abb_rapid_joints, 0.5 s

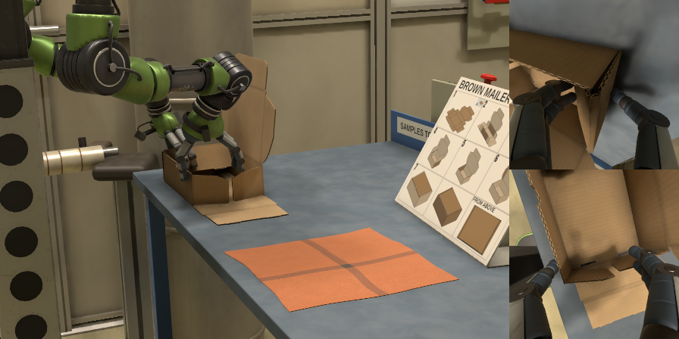R joints -26 -15 101 33 -103 31, 307 -17 77, 19 31 -93, 97 -19 14, 103, tips 0 -59 146, 12 57 148, -12 65 146. L joints 0 -30 106 -19 -61 -77, 312 196 37, 29 -40 -87, 5 91 -41, 50, tips 0 32 145, 12 -37 147, -12 -33 147. Torso joints 784. Base. Camera -243 -1759 536, 34 91 -25, 93 -36 -4
T_ROB_R: MoveAbsJ [-25.7,-14.7,101.2,32.8,-103.1,31.1], vmax, fine, tool0;
T_ROB_R: g_MoveTo 103.3;
T_ROB_R: Set_thumb [0.0,-59.0,146.0];
T_ROB_R: Set_index [11.5,57.4,147.5];
T_ROB_R: Set_middle [-11.5,65.2,145.9];
T_ROB_L: MoveAbsJ [0.0,-30.4,105.6,-18.5,-61.1,-76.5], vmax, fine, tool0;
T_ROB_L: g_MoveTo 50.3;
T_ROB_L: Set_thumb [0.0,32.5,145.4];
T_ROB_L: Set_index [11.5,-36.7,146.6];
T_ROB_L: Set_middle [-11.5,-33.1,146.7];
Set_torso [783.8];
Set_base [0.0,0.0,0.0];

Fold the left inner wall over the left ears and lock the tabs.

T_ROB_R: MoveAbsJ [-25.1,-14.1,100.0,33.6,-103.8,30.8], vmax, fine, tool0;
T_ROB_R: g_MoveTo 102.1;
T_ROB_R: Set_thumb [0.0,-60.2,146.0];
T_ROB_R: Set_index [11.5,59.2,147.3];
T_ROB_R: Set_middle [-11.5,59.7,147.1];
T_ROB_L: MoveAbsJ [-4.1,-30.4,105.6,-22.0,-63.6,-70.0], vmax, fine, tool0;
T_ROB_L: g_MoveTo 49.6;
T_ROB_L: Set_thumb [0.0,31.5,145.3];
T_ROB_L: Set_index [11.5,-35.0,146.5];
T_ROB_L: Set_middle [-11.5,-31.1,146.7];
